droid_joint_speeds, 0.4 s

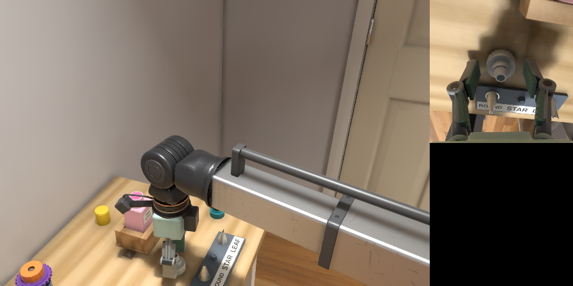R joints 10 91 158 158 0 -91 -23, 814 -134 848, 0 0 -100, 22 -98 0, 56. Torso joints 575. Base. Camera 533 348 1449, 33 -79 -52, -92 -39 1

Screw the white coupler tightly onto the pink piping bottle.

[0.00, -0.02, 0.000, 0.000, 0.00, 0.02, 0.00, 0.42, 0.000, 0.000, 0.000, 0.000]
